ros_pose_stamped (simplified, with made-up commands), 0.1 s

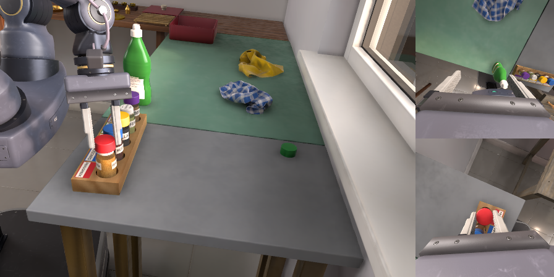R 325 -306 903, 9 -36 -93, -97 -26 0, 37. L 451 157 1111, 0 0 -100, 0 -100 0, 110. Base. Camera 415 -882 1259, 15 84 -52, 99 -13 8
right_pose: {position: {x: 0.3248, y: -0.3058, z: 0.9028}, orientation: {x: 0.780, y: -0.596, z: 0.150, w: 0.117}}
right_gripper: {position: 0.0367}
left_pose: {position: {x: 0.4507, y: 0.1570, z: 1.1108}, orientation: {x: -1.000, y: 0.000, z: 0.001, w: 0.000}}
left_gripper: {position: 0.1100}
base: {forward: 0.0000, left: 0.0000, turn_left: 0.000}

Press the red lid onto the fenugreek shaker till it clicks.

right_pose: {position: {x: 0.3250, y: -0.3064, z: 0.8948}, orientation: {x: 0.780, y: -0.596, z: 0.150, w: 0.117}}
right_gripper: {position: 0.0258}
left_pose: {position: {x: 0.4507, y: 0.1570, z: 1.1109}, orientation: {x: -1.000, y: 0.000, z: 0.000, w: 0.000}}
base: {forward: -0.0001, left: 0.0001, turn_left: 0.000}
